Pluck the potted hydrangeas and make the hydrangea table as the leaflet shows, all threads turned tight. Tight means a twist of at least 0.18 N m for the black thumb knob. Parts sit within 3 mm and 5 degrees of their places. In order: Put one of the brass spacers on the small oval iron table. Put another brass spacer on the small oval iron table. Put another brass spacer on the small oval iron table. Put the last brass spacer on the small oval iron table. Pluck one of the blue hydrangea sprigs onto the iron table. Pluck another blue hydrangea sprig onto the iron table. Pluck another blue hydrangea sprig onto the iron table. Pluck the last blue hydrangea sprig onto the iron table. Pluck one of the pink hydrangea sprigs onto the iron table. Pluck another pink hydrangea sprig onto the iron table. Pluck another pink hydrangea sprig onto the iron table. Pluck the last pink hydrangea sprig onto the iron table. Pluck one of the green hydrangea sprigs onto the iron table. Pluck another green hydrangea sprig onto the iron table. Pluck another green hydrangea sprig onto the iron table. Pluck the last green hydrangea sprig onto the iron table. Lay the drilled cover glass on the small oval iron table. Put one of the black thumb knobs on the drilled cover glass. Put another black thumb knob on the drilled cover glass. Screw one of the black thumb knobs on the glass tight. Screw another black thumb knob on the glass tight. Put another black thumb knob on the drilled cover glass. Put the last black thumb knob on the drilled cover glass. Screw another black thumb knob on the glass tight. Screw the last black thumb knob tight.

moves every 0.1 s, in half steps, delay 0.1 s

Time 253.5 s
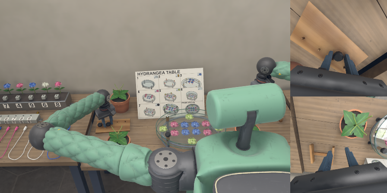C537 R636740543500600500405500470039e742694475 L424792571500600500413500451029e381701456

hold
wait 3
R502498498500456500500 L502466500
R502498498500412500500e494504509 L502436498e501482506
R504498497500398500500 L511412494e500476498
R504496497500396500500 L526398489500498500500e500478498
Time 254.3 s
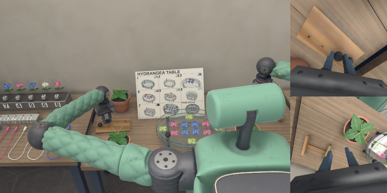C537 R636740543500600500426500433039e742694476 L424783571500600500413500451028e381699455

R502498498500398500500 L551408478500490500500e503480506
R502498498500396500500 L572422470500480500500
R502500498500396500500 L587444465498474500500
R502498498500396500500 L595460462498474500500
R502498498500396500500e497506507 L602476459500474500500e511488526
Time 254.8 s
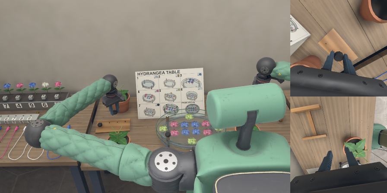C537 R636740543500600500514500401039e742695476 L441763564500600500422500438028e380694453

R502498498500398500500 L604484458500476500500e514490534
R502496498500398500500 L604488458500476498500e518492539
R502498500500396500500 L602490459500476498500e520490543
R502498500500396500500 L604488458500476500500e523486549
R502498498500396500500 L606490456498474500500
